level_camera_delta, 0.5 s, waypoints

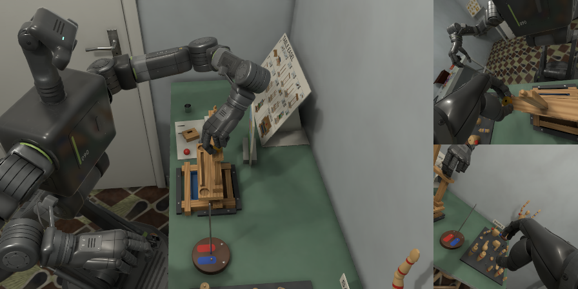R -178 711 372, 42 91 6, 90 -42 14, 46, tips 15 16 124, 24 77 125, 6 77 125, -10 40 66, -21 39 59. L -1 727 727, 1 100 -1, 81 0 59, 16, tips 16 -33 124, 24 -62 124, 5 -65 125, -10 -43 56, -22 -42 51. Base. Camera 1021, 0 71 71, 100 0 0

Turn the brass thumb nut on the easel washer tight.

R500500499500500500499t500500500i500500500m500500500r500500500l500500500 L500500498502585499485t498490497i499503499m500508497r500500500l500500500 B500500500
